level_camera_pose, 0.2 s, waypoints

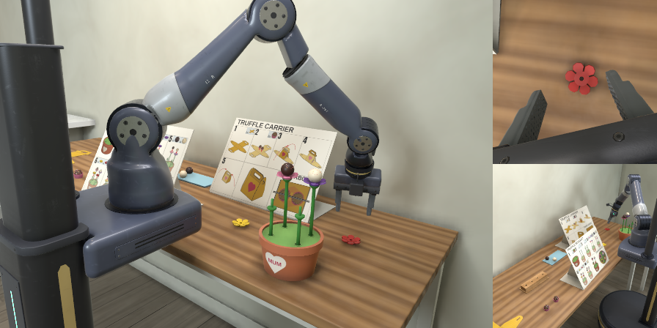R 294 371 925, 9 94 32, 96 1 -28, 68. Base. Camera 475, 1 27 96, 100 -2 0
R573593481509594532596501472068 B500500500

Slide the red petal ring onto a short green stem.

R574600482509594533596500472068
